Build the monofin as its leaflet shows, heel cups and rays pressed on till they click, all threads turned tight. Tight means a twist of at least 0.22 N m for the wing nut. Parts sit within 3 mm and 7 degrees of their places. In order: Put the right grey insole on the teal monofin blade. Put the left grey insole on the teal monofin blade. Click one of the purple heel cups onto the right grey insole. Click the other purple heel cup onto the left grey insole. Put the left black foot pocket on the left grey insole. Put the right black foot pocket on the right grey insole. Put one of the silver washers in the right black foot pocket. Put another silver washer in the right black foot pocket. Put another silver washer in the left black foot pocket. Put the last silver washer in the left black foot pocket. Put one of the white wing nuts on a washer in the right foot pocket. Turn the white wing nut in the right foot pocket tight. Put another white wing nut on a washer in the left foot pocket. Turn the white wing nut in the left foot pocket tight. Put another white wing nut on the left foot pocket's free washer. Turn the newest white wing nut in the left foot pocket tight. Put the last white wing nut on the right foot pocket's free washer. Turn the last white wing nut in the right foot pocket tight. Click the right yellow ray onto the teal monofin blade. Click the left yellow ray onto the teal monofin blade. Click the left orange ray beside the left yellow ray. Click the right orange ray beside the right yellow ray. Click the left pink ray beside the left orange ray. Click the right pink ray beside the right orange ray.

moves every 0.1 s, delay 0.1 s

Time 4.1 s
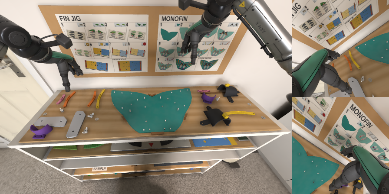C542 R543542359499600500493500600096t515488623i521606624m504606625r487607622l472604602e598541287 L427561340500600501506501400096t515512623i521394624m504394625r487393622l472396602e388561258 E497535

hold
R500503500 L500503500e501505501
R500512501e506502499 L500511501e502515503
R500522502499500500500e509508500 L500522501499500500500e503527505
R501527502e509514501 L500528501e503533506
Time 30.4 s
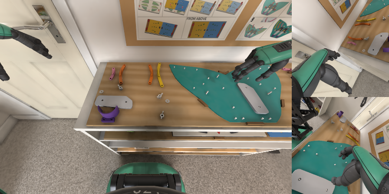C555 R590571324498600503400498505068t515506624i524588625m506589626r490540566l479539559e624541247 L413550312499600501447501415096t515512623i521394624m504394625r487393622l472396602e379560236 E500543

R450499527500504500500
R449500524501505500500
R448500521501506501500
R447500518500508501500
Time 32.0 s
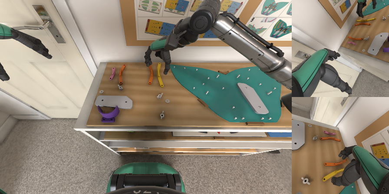C555 R506571334499600502428497570068t515506624i524588625m506589626r490540566l479539560e595551281 L413550312499600501447501415096t515512623i521394624m504394625r487393622l472396602e379560236 E500543

R463499482500520500500
R465499481500519500500
R467500480500519500500
R468500480500520500500
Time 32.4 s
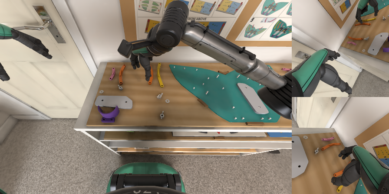C554 R491571326499600502450498587068t515506624i524588625m506589626r490540566l479539560e582551288 L413550312499600501447501415096t515512623i521394624m504394625r488393622l472396602e379560236 E500543

R469499480500520500500
R471501479500520500500
R472504478500519500500e460495509
R473507478500519500500e462487509
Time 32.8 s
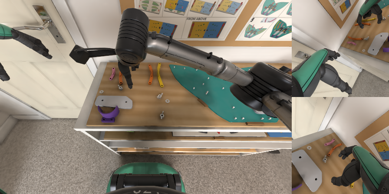C555 R479571318499600502476498597068t515506624i524588625m506589626r490540566l479539560e565550293 L413550312499600501447501415096t515512623i521394624m504394625r487393622l472396602e379560236 E500543

R474511480500520500500e463481508
R477519482500517500500e468482505
R480526485500513500500e474485503
R487528489500508500500e483489501
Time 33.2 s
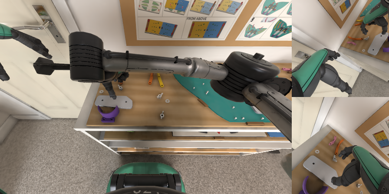C554 R469578310500600502501498600068t515506624i524588625m506589626r490540566l479539560e552543295 L413550312499600501447501415096t515512623i521394624m504394625r487393622l472396602e379560236 E500543

R493527494e492496500
R497518498500501501500e498500500
R500509499
hold
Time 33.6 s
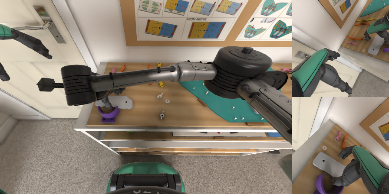C555 R466587308499600502507498600068t515506624i524588625m506589626r490540566l479539560e550542295 L413550312500600501447501415096t515512623i521394624m504394625r487393622l472396602e379560236 E500543

R500499500
hold
R499501498
R498502497
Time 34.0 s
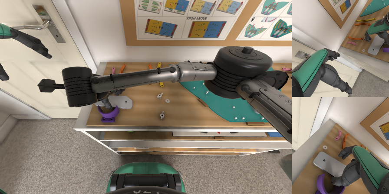C555 R466587308499600502507498600068t515506624i524588625m506589626r490540566l479539560e550542295 L413550312500600501447501415096t515512623i521394624m504394625r487393622l472396602e379560236 E500543

R498504497500501499500
R499505498
R500506499
R500506500
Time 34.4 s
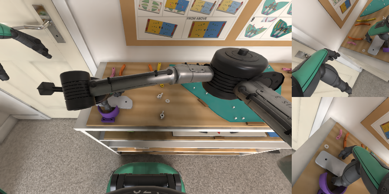C555 R465589307500600502507498600068t515506624i524588625m506589626r490540566l479539560e548543295 L413550312500600501447501415096t515512623i521394624m504394625r487393622l472396602e379560236 E500543

R501506500
R501506500
R500505500
R500500500
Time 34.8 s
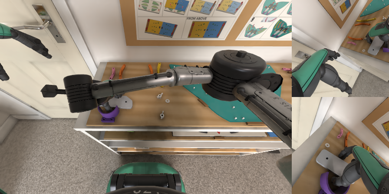C555 R465591307500600502507498600068t515505624i524588625m506589626r490540566l479539560e548544295 L413550312500600501447501415096t515512623i521394624m504394625r487393622l472396602e379560236 E500543

hold
hold
hold
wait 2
Rt500503500i500497500m500497500
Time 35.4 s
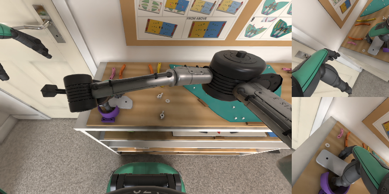C555 R465591307500600502507498600068t515505624i524588625m506589626r490540566l479539560e548544295 L413550312500600501447501415096t515512623i521394624m504394625r487393622l472396602e379560236 E500543

Rt500506500i500495500m500495500
Ri500495500
Rt500506500i500495500m500495500
Rt500505500i500495500m500495500
Rt500505500i500495500m500495500
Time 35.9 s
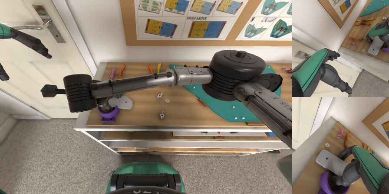C555 R465591307500600502507498600058t515509624i524582625m506583626r490540566l479539560e548544295 L413550312500600501447501415096t515512623i521394624m504394625r487393622l472396602e379560236 E500543

Rt500505500i500495500m500495499
Rt500505500i500495500m500494499
Rt500501500i499500500m500499500
Rt500507500i499498500m500498500l500500499
Rt501513499i499496499m500496499r500500497l501500497
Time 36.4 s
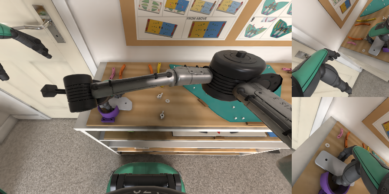C555 R465591307500600502507498600053t515510624i523578625m506579626r490540566l479539560e548544295 L413550312500600501447501415096t515512623i521394624m504394625r487393622l472396602e379560236 E500543

Rt501517498i500493499m500494498
hold
Rt501516498i500492499m500492498r500500497l501500497
hold
Rr500500497
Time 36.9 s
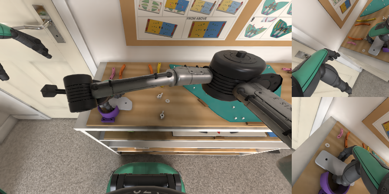C555 R465591307500600502507498600051t515512624i524577625m506578625r491540562l479539556e548544295 L413550312500600501447501415096t515512623i521394624m504394625r487393622l472396602e379560236 E500543

Rr499500497l500500498
R500499500
R500494500
R501487500r500501498l500501499
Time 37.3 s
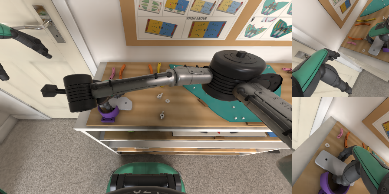C555 R465590307500600502508498600050t515512624i524577625m506578625r490540559l479539553e548544295 L413550312500600501447501415096t515512623i521394624m504394625r487393622l472396602e379560236 E500543

R505476501500499500500e506483503
R511469504500497500500e514479504
R524469508500491500500r500501499l500501499e533481503
R536477511500485500500e552488500
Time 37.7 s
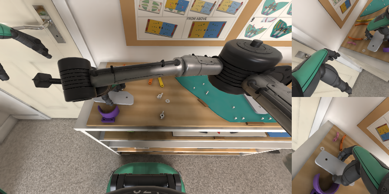C555 R470579308500600502502498600050t515512624i524577625m506578625r490541557l479540552e555537296 L413550312500600501447501415096t515512623i521394624m504394625r487393622l472396602e380560236 E500543

R545486514500482500500e564493494
R548493515500481500500r500501499l500501499e568498487
R549498514499480500500e569500479
R549500512499480500500e567501472
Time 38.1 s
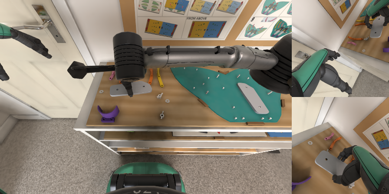C555 R489575314499600502475498597050t515512624i524577625m506578625r490542556l478542551e581536291 L413550312500600501447501415096t515512623i521394624m504394625r487393622l472396602e379560236 E500543

R549500510500481500500t500516498r499501499e563501466
R550500509500481500500e558500461
R550501508500481500500e553499457
R550500507500480500500
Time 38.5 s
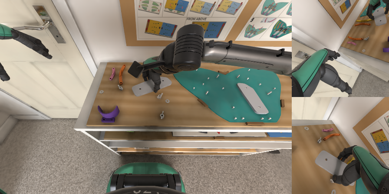C554 R509576319499600502450497587050t515512624i524577625m506578625r490542555l478542551e606536276 L413550312500600501447501415096t515512623i521394624m504394625r487393622l472396602e379560236 E500543

R550500505499480500500
R551500503499480500500
R551500502500481500500
R551500501500481500500
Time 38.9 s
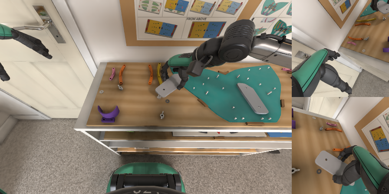C554 R529576320498600502428497570050t515512624i524577625m506578625r490543555l478542551e620535258 L413550312500600501447501415096t515512623i521394624m504394625r487393622l472396602e379560236 E500543

R550500500500480500500
R550501499499480500500
R550500497499480500500
R550500495500480500500
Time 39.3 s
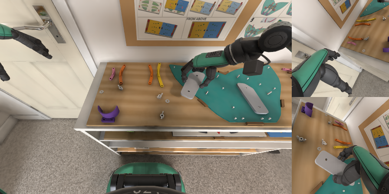C554 R550576320497600501412497548050t515512624i524577625m506578625r490543555l478542551e626533245 L413550312500600501447501415096t515512623i521394624m504394625r487393622l472396602e379560236 E500543

R550500494500480500500
R550501493499480500500
R550502491499480499500
R548505489499480499500
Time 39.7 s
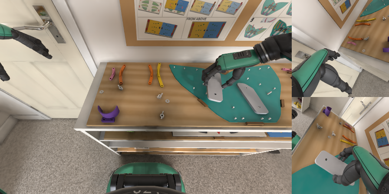C554 R570576318497600501403497522050t515512624i524577625m506578625r490543555l478542551e627532238 L413550312500600501447501415096t515512623i521394624m504394625r487393622l472396602e379560236 E500543

R543511489499481499500
R537518491499483500500t502516498m500493499r500501500
R525522494
R513522496499496499500
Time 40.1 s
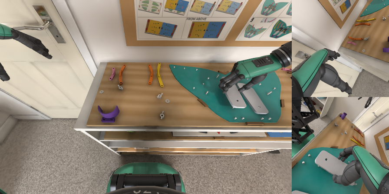C554 R585583314496600500400496501050t515512624i524577625m506578625r490543556l478542551e628533236 L413550312500600501447501415096t515512623i521394624m504394625r487393622l472396602e379560236 E500543

R504514498
R501506499
hold
hold
hold
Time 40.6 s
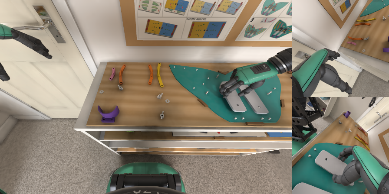C554 R587586314497600500400497500050t515512624i524577625m507578625r490543556l478542551e628533236 L413550312500600501447501415096t515512623i521394624m504394625r487393622l472396602e379560236 E500543

R497500499502500500500
R495501499503499500500
R497503499
R499504500
R500505500
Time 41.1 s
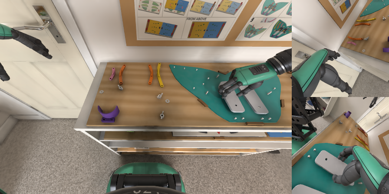C554 R586587314497600502400497499050t515512624i524577625m507578625r490543556l478542551e628533236 L413550312500600501447501415096t515512623i521394624m504394625r487393622l472396602e379560236 E500543

R500506500
R500506500
R500506500
R500505500
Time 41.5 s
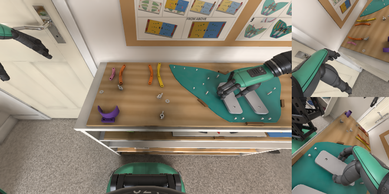C554 R585590314497600502400497499050t516512624i524577625m507578625r490543556l478542551e628533236 L413550312500600501447501415096t515512623i521394624m504394625r487393622l472396602e379560236 E500543

hold
hold
R500500500
hold
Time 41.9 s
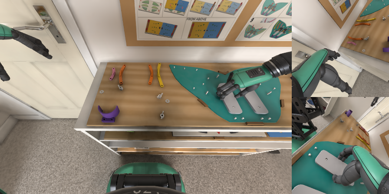C554 R586590314498600502400498499051t516512624i524577625m507578625r490543556l478542551e628533236 L413550312500600501447501415096t515512623i521394624m504394625r487393622l472396602e379560236 E500543

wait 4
Rt500508500i500496500m500496500
Rt499500500i500499500m500499500
Rt500499500i500501500m500501500
Rt500499500i500502500m500502500
Rt500499500i500503500m500503500
Rt500498500i500503500m500503500
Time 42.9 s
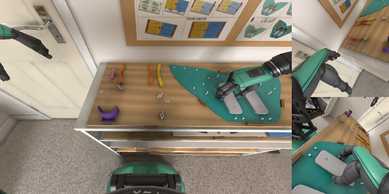C554 R585590314497600502400497499055t515510624i524580625m507581626r490543556l478542551e628533236 L413550312500600501447501415096t515512623i521394624m504394625r487393622l472396602e379560236 E500543

Rt500495500i500504500m500504500
hold
Rt500495500
hold
R500496500t501498500
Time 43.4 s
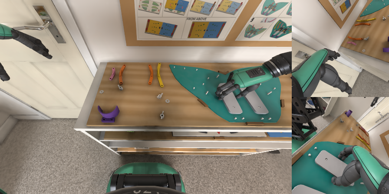C554 R585590314497600502400497499063t515505624i524583625m507584626r490543556l478542551e628533236 L413550312500600501447501415096t515512623i521394624m504394625r487393622l472396602e379560236 E500543

R500490500
R503481500500501500500t500502500i500502500m500501500r500498502l500499502
R507472501500502500500t499504500r500499504l500499503
R514471503500506500500t499507500i499494500m500494500r500497510l501497509
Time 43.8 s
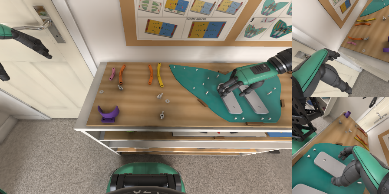C555 R587583314497600502400497500064t516506624i524584625m507584626r490542557l478541552e628532235 L413550312500600501447501415096t515512623i521394624m504394625r487393622l472396602e379560236 E500543

R522476505500513500500t499511500i499488500m500488500
R528484505499518499500t500513500i500488500m500488500r500499506l501499505
R531490505499520499500t500512500i500488500m500487499
R533495506500521500500t500510500i500495500m500494500
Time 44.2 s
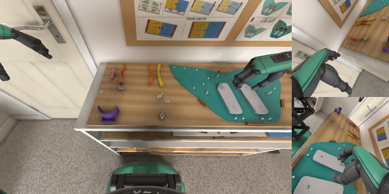C554 R597576316499600502403498522038t515519624i524572625m507571626r490540566l479539559e628530231 L413550312500600501447501415096t515512623i521394624m504394625r487393622l472396602e379560236 E500543

R533498507500521500500t500509500i500495500m500495500
R533499507500520499500t500502500m500498500
R532500506500520499500
R533500506500520499500t500499500
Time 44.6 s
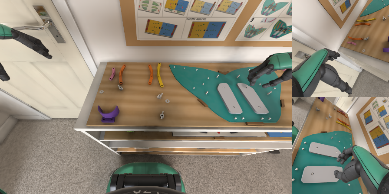C554 R611575319499600502413498549027t515525624i524567625m507567625r490540566l479539559e629529226 L413550312500600501447501415096t515512623i521394624m504394625r487393622l472396602e379560236 E500543

R533500506500520500500t500506499i499497499m500497499r500500499l500500499
R533500506500520500500t500502500i500499500m499500500r501500500l501500500
R533500506500520499500t500502500i500498500m500499500r501500500l501500500
R532500507500520499500i500501500m500501500r500500501l500500501
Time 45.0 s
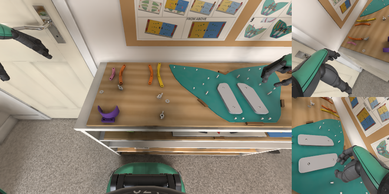C554 R624575322500600501431499572023t515527624i524565625m506565625r491540566l479539559e629528224 L413550312500600501447501415096t515512623i521394624m504394625r487393622l472396602e379560236 E500543

R532500507500520500500i500501500m500501500
R533500506500521500500
R533499506500521499500
R533499506500520499500
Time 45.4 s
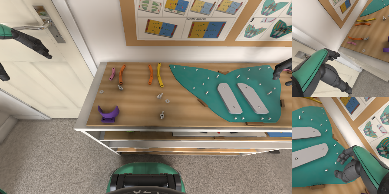C554 R637575325500600501454499589024t515527624i524566625m506566625r490540566l478539560e629527224 L413550312500600501447501415096t515512623i521394624m504394625r487393622l472396602e379560236 E500543

R532500506500520499500
R533500507500520499500
R533500507500520500500
R532500507500520500500
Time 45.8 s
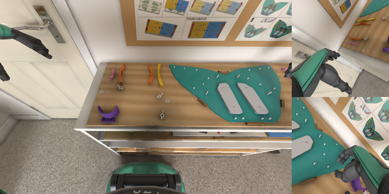C554 R651575328500600501481499598024t515527624i524566625m506566625r490540566l478539560e629528226 L413550312500600501447501415096t515512623i521394624m504394625r487393622l472396602e379560236 E500543

R532500506500520499500
R532499506500520499500
R533499506500521499500
R533500507500521500500
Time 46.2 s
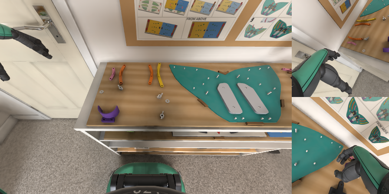C554 R664575331500600500510500600024t515527624i524566625m506566625r490540566l478539560e628530230 L413550312500600501447501415096t515512623i521394624m504394625r487393622l472396602e379560236 E500543

R533501507500520500500
R531502506499519499500
R529503506500518499500
R525506506500515499500
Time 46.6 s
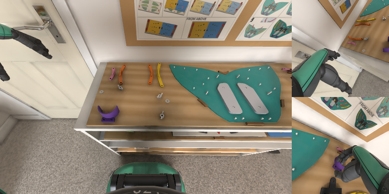C554 R677576333499600500536501593024t515527624i524566625m506566625r490540566l478539560e627533238 L413550312500600501447501415096t515512623i521394624m504394625r487393622l472396602e379560236 E500543

R520510504500511499500e497502517
R513509503500506499500
R506504501500503499500
hold
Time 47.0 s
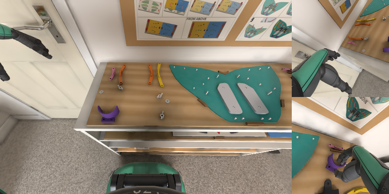C555 R683580335499600500546501589024t515527624i524566625m506566625r490540566l478539560e626534243 L413550312500600501447501415096t515512623i521394624m504394625r487393622l472396602e379560236 E500543

hold
hold
R500500502
R499502504
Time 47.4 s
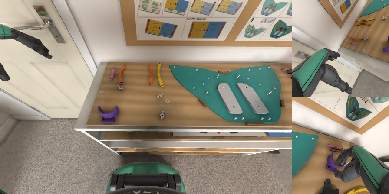C554 R683580335500600500547500588024t515527624i524566625m506566625r490540566l478539560e626534243 L413550312500600501447501415096t515512623i521394624m504394625r487393622l472396602e379560236 E500543

R499509504
R499515502
R500514500
R500508499
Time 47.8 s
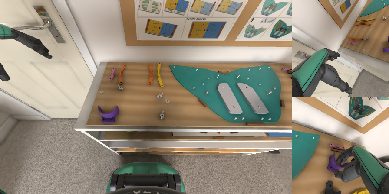C555 R683584336500600500547501589024t515527624i524566625m506566625r490540566l478539560e625535244 L413550312500600501447501415096t515512623i521394624m504394625r487393622l472396602e379560236 E500543

hold
hold
R500500500
Rt500505500i500496500m500495500
hold
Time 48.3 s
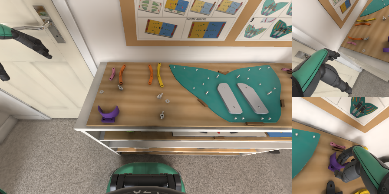C554 R683585336500600500547500589023t515528624i524566625m506566625r490540566l478539560e625535244 L413550312500600501447501415096t515512623i521394624m504394625r487393622l472396602e379560236 E500543

Ri500495500
Rt500504500i500495500m500495500
Rt500504500i500495500m500495500
Ri500495500
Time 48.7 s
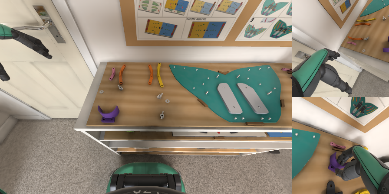C554 R683585336500600500547500589011t515533624i524559625m506559625r490540566l478539560e625535244 L413550312500600501447501415096t515512623i521394624m504394625r487393622l472396602e379560236 E500543

Rt500504500i500495500m500495500
Rt500504500i500495500m500495500
Rt500504500i500495500m500495500
Rt500501500i500498500m500499500
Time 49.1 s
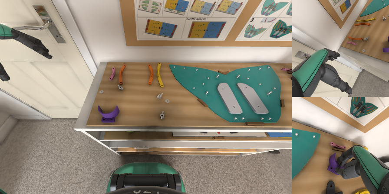C554 R683585336500600500547500589003t515536625i524554626m506554626r490540566l478539560e625535244 L413550312500600501447501415096t515512623i521394624m504394625r487393622l472396602e379560236 E500543

Rt502518493i498491496m499492495r500500498l500500498
Rt505535481i496483491m499484490r500500497l501500497
Rt507545470i494478487m498479485
Rt507543471i493479488m499479486r500500497l501501497
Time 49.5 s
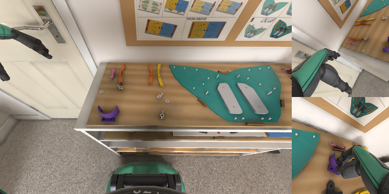C554 R683585336500600500547500589000t515537624i527551624m505553625r490540564l479539557e625535244 L413550312500600501447501415096t515512623i521394624m504394625r487393622l472396602e379560236 E500543

Rt507544471i492483490r500500497
Rt507542473i494480489l501500498
Rr500500497l500500498
hold
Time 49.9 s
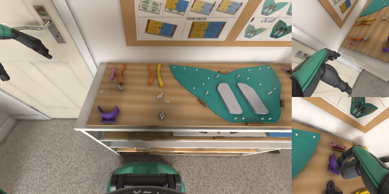C554 R683585336500600500546500589000t514540623i522553625m506554625r490540561l479540555e626535244 L413550312500600501447501415096t515512623i521394624m504394625r487393622l472396602e379560236 E500543

Ri496478488r500501497l500500498
hold
Rr500501498l500501498
R501500499
hold
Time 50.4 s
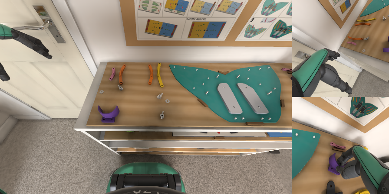C554 R683585336500600500546500589000t515540623i523553625m506553625r490541558l479541552e626535244 L413550312500600501447501415096t515512623i521394624m504394625r488393622l472396602e379560236 E500543

Rr499501499l500501499
hold
hold
R500494500r500501499
R498488499500499500500
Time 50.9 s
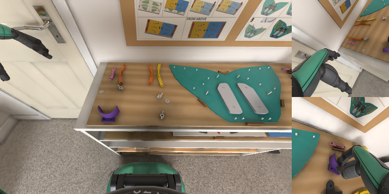C554 R683584336500600500547500589000t515540623i523553625m506553625r490542556l478542551e626535244 L413550312500600501447501415096t515512623i521394624m504394625r487393622l472396602e379560236 E500543

R491481495501498500500
R481479489501497500500
R469482480502495499500
R460489475502492499500
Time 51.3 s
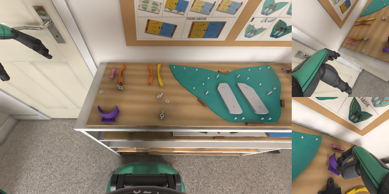C555 R676577331501600501543499590000t515540623i523553625m506553625r490542556l478542551e628531233 L413550312500600501447501415096t515512623i521394624m504394625r487393622l472396602e379560236 E500543

R454496471502491500500
R452499471501491501500
R452500471501491501500e495484457
R453500472502490501500e492487458
